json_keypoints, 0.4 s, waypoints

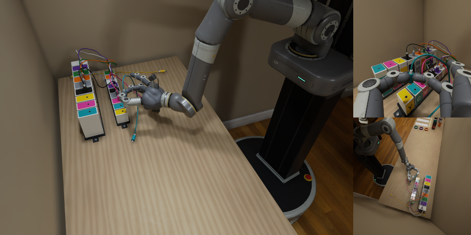R 702 -293 145, 63 -77 -8, -78 -62 -13, 4, tips 0 -17 157, 30 95 176, 0 11 159, -30 94 176. Base. Camera 929 532 813, -35 -62 -70, -87 50 0
{"arm": {"points": [626.6, -200.2, 153.8, 711.6, -285.4, 146.1, 692.8, -300.4, 143.0], "thumb": [0.0, -17.0, 156.7], "index": [30.3, 95.1, 176.3], "middle": [0.0, 10.5, 159.3], "ring": [-30.3, 94.1, 176.4]}, "base": [0.0, 0.0, 0.000]}

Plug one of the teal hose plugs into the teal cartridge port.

{"arm": {"points": [641.0, -227.6, 114.5, 724.6, -313.6, 104.2, 709.2, -326.4, 104.8], "thumb": [0.0, 5.0, 142.7], "index": [30.3, 94.9, 176.4], "middle": [0.0, -22.5, 133.3], "ring": [-30.3, 94.2, 176.3]}, "base": [0.1, 0.0, 0.000]}
